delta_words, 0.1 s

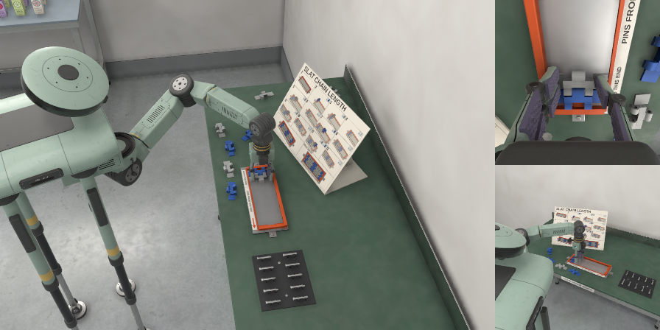R 43 1436 1298, 0 100 0, -99 0 -14, 50. Base. Camera 2349, 0 73 68, 100 1 0

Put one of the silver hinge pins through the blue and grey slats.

R up 23 near 1 cw 1 B500500500
